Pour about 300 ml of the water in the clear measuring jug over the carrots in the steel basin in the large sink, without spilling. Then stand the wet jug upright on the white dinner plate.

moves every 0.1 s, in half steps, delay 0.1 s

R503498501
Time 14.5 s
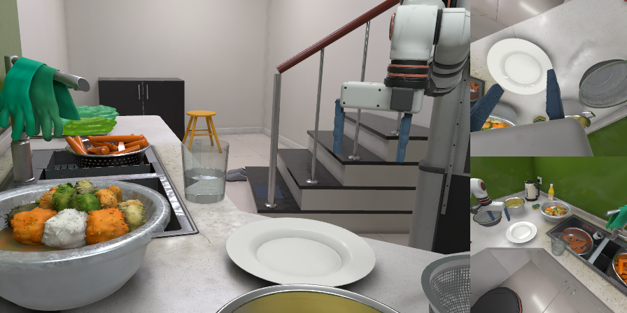C515 R572546423500600500589500454096e609513475

R503504501
R503518501e500518500
R503534501e502536499
R503546501e500544500
R504548499e501544502
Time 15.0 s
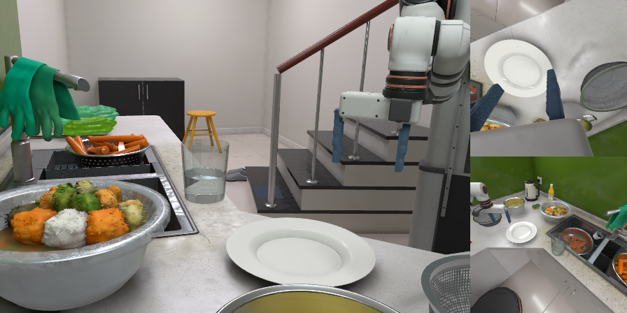C515 R572552423500600500589500454096e609517475

R504546501e501544502
R503542501e500542500
R503538501e500540500
R503530501e499538498
R503516501e501528496
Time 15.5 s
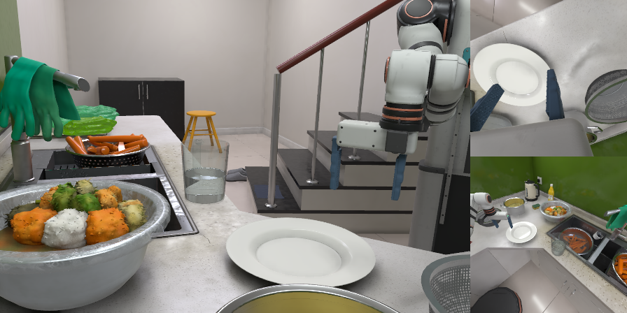C515 R572565423500600500589500454096e609529475

hold
hold
hold
hold
R497502505501502502460
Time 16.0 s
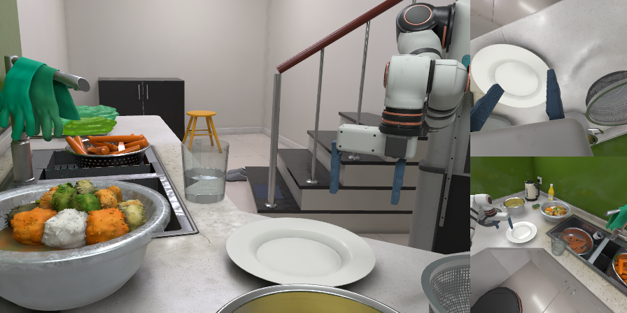C515 R572566423500600500589500454096e609532475

R490504509501504504460
R478508522504508507460
R464512537506512513500
R450516552508516518460
R440518566512520523467
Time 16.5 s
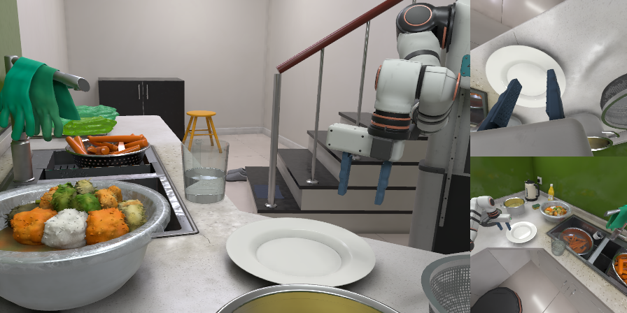C515 R566568429493600504585508448056e608534477

R432516580515522527500
R430514587518522528500
R433512590518520530500
R436508593518520530500
R440504598521518531500
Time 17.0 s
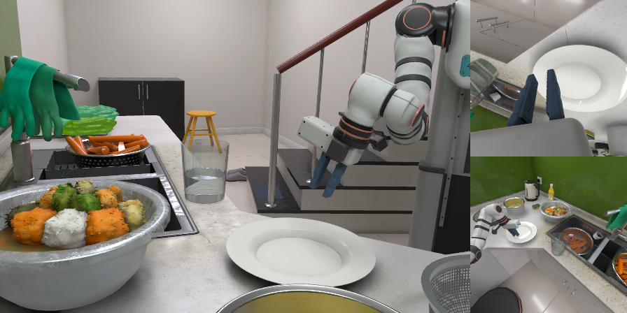C515 R547572452471593522568536436023e603542488

R443502601523516532500
R445500602525514532500
R450498603527512531500
R452496604529508530500
R455494606533504529500
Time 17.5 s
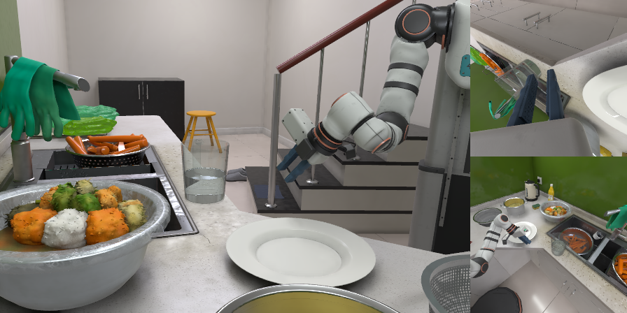C515 R532573479451574546544566440023e598547504

R459494606534502527500
R462496607538498525500
R464494607542492524500
R463490603545488521500
R459488600548484518500
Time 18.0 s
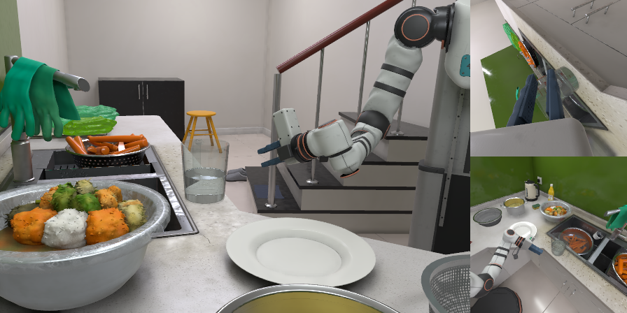C515 R520571509435541564527591469023e595549525

R456484595551478515500
R452480583554470511500
R447476570557466506500
R446474552558462502500
R447474537559458499500
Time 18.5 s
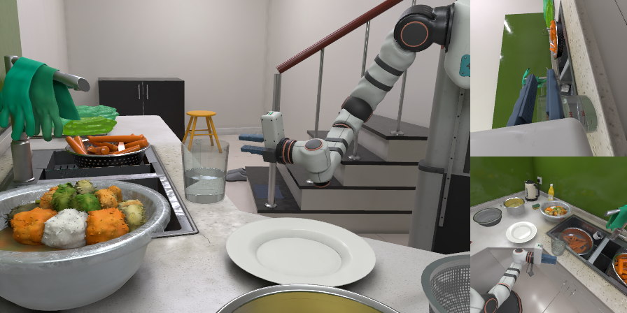C515 R506566532416503555518596523023e590542548

R452480520561456494500
R456486508563456492500
R463492502562458490500
R467498496561460488500
R473504490563462487500
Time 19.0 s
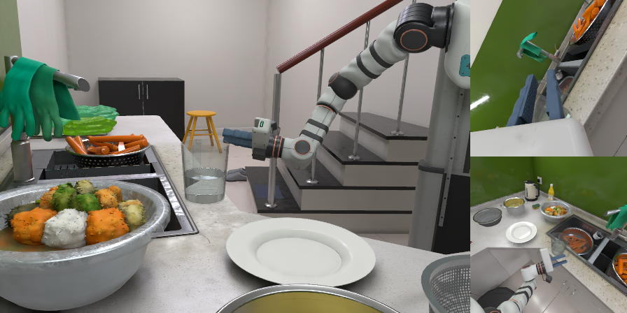C515 R494562536402489513503564577023e583526563

R479508488563462487500
R487512485561464488500
R491516484555468488500
R496518487546474491500
R498514488535480492500
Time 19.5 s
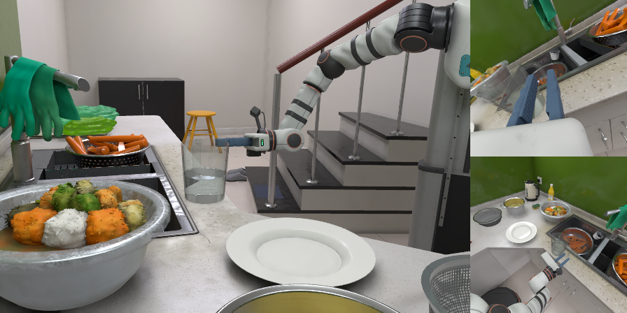C515 R489566533403503477477514596023e574511567

R499508492523488494500
R500504494511494496500
R501502497504498499500
hold
R501498497500500500500
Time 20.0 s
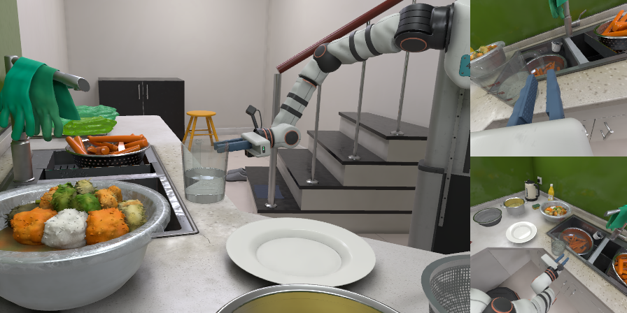C515 R488568532405510470470500595023e570506566

hold
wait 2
R503496497
R505496496
R503496497
hold
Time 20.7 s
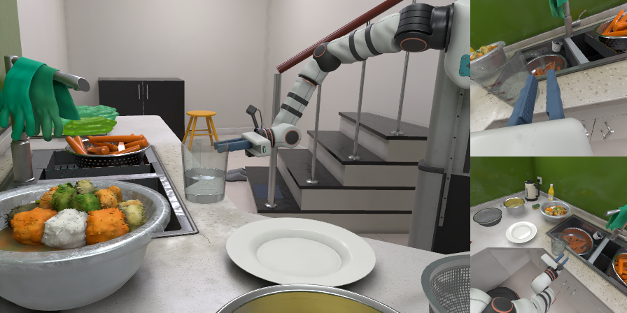C515 R489568531405510470470500595023e570506566

hold
hold
R494498496
R484498490
R472498484500498500500
R460500480
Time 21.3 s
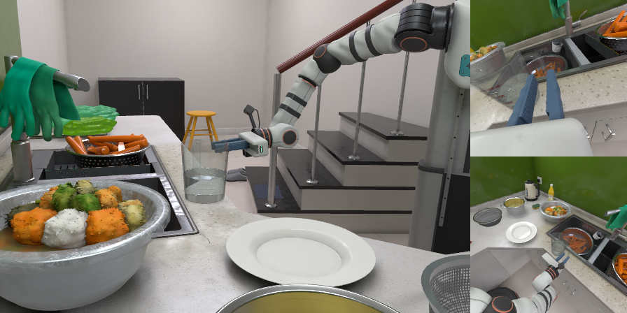C515 R486568530405510469469500595023e570507566

R453500480
R456502481500500500497
R465502482
R473502484500500500497
R487500487
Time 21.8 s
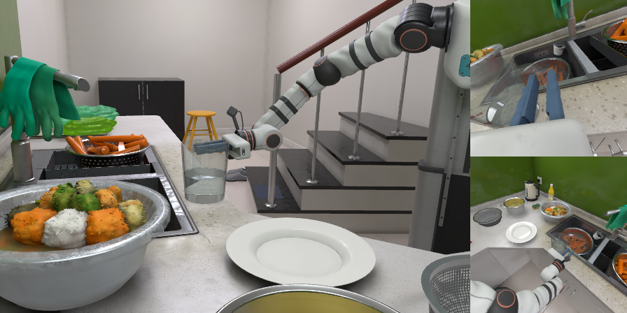C515 R474569526405510469469500595018e570515560

R497498492
R501498496
hold
hold
R504496499500500500482
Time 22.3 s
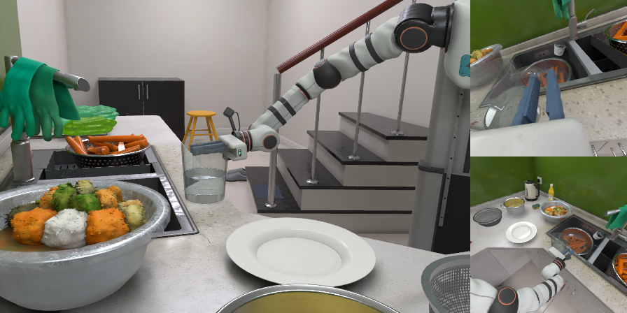C515 R473569524405510469469500595018e569517558

hold
hold
R501498497
hold
hold
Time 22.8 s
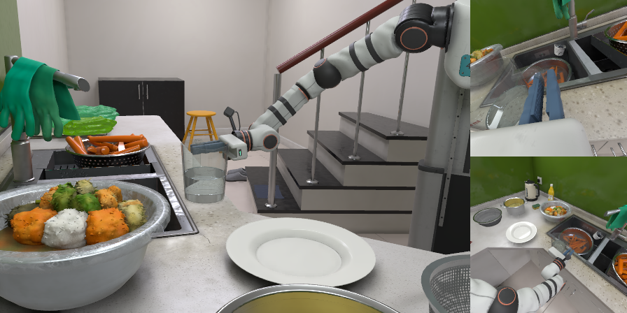C515 R473569524406510469469500595010e569517558

hold
hold
R502496499
R502494499
R500488500497502499500
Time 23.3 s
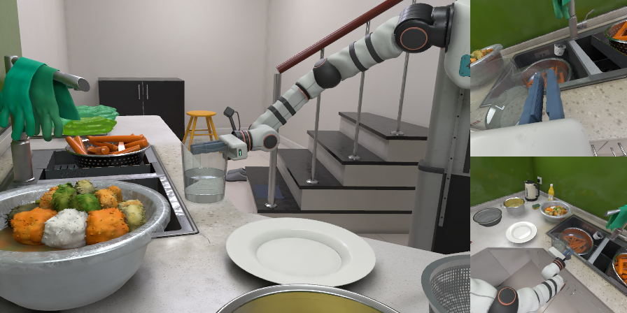C515 R473569524406510469469500595010e569517558

R499482503496506499500
R494474506494512502500
R482468510492518503500
R471464514496524501500
R461460521501530502500
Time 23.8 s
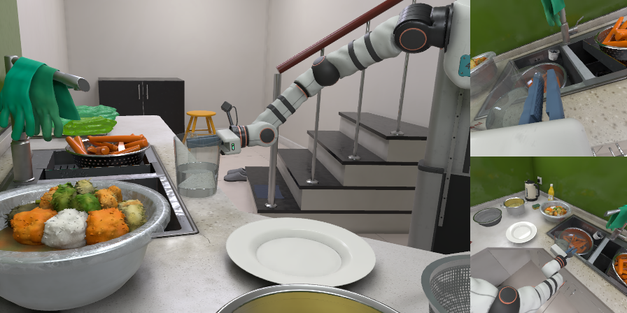C515 R469564527403509480480500598011e568515559

R455462523508532504500
R455464523513532502500
R460464520517530501500
R465464516519528500500
R472464509523526499500
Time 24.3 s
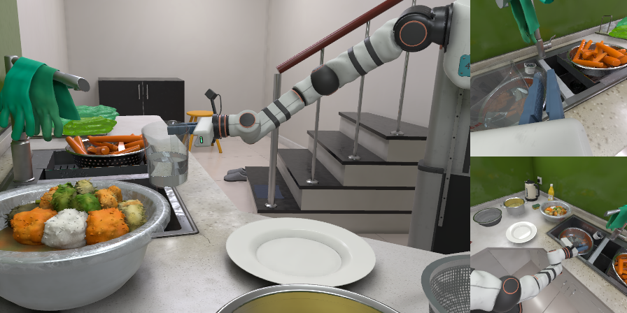C515 R456556534401509511510483598010e567521551

R478462503528524497500
R485460499532524494500
R490458495533522491500
R495462491530518490500
R501468489525514492500
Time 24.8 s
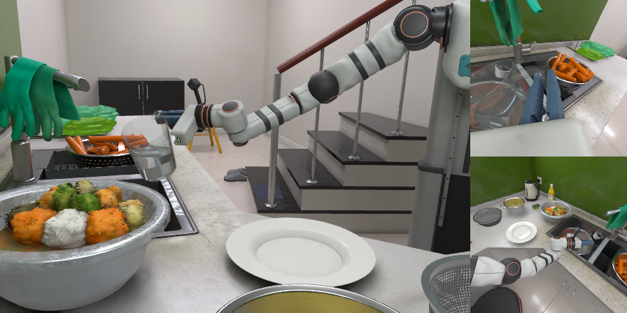C515 R449548535407508537529452583010e563525534

R504476492517510494500
R505482496508506497500
R506488498502502499500
hold
hold
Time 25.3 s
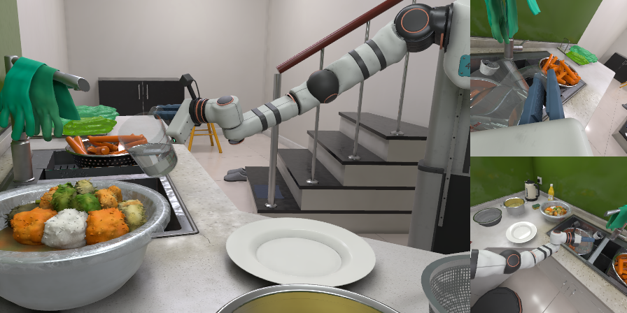C515 R449544533411509544531440574010e561524526

hold
hold
R508492499501500502500
R508492497504500501500
R508490491509502497500
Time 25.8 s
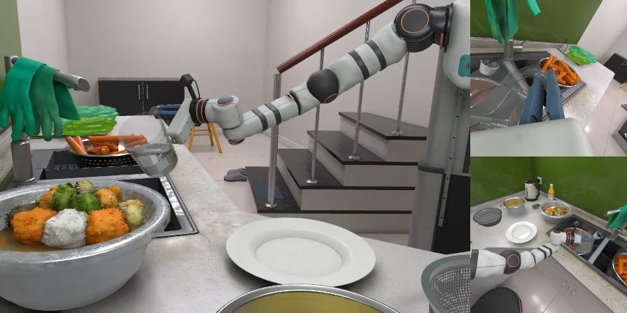C515 R449544533411508544531439573010e561524526

R508490487515504493500
R510488484515502493500
R510488484515502493500
R508488487513502496500
R506486487512500498500
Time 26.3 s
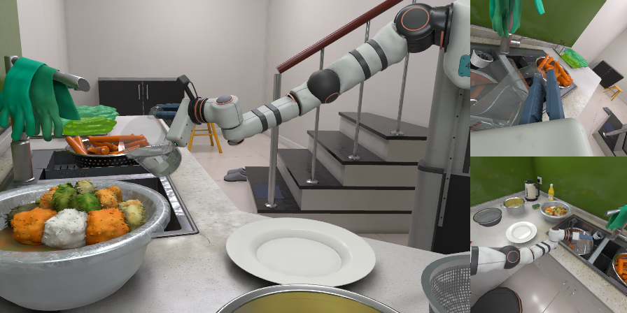C515 R449543529413508548528427562010e560524522

R506486487510498499500
R507486489508498497500
R505486490508498499500
R506486492508498499500
R505486490508498499500
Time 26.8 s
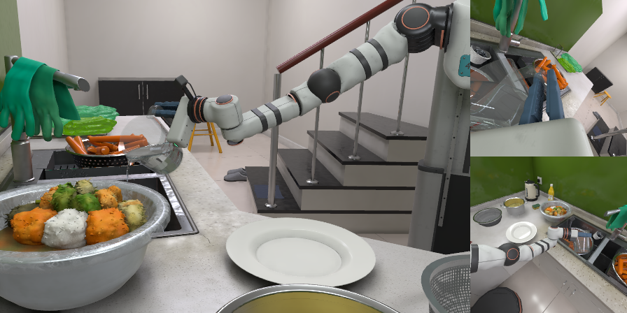C515 R449541526412505548525420554010e560523519

R503482491508496499500
R503482491511496501500
R501480491511496501500
R501480491511496501500
R501480491511496501500
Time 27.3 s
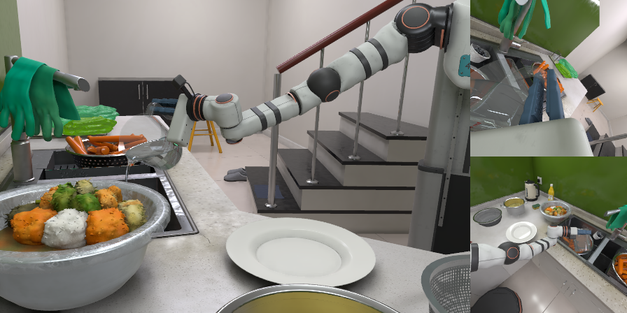C515 R448538523411502545522414547010e560522518

R501482491511494501500
R501482491510494499500
R503482491511496501500
R503482491511496501500
R501484491511494501500
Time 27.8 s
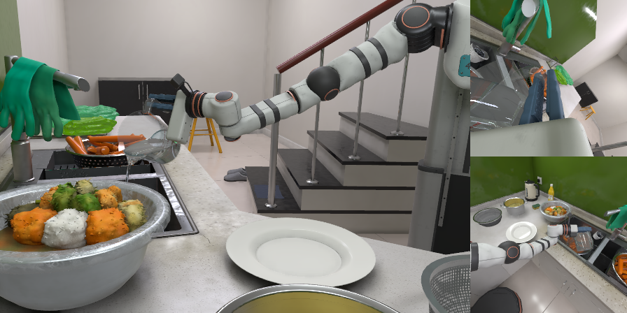C515 R447535520409498541519410538010e559521518

R502482493511494501500
R502484493511496501500
R504486492509496501500
R504488494506496500500
R505488496504498501500
